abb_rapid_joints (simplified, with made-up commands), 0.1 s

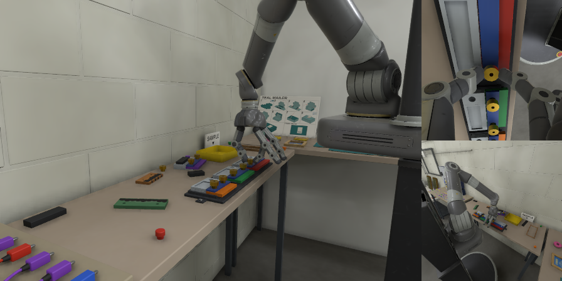R joints -77 50 -72 134 47 63 115, 410 101 855, -6 -1 -100, -99 -15 6, 20, tips 0 -23 176, 30 111 167, 0 20 178, -30 113 167. Torso joints 737. Base. Camera -129 963 1085, 64 -75 -17, -76 -65 1
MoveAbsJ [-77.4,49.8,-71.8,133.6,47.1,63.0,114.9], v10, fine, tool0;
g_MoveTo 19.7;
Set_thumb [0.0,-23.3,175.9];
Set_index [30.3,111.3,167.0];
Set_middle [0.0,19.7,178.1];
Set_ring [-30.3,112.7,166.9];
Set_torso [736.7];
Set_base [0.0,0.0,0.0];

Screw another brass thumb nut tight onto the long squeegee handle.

MoveAbsJ [-78.2,54.0,-74.6,133.9,49.6,68.6,130.2], v200, fine, tool0;
g_MoveTo 5.1;
Set_thumb [0.0,-20.2,174.9];
Set_index [30.3,111.0,167.2];
Set_middle [0.0,15.2,176.3];
Set_ring [-30.3,117.8,162.8];
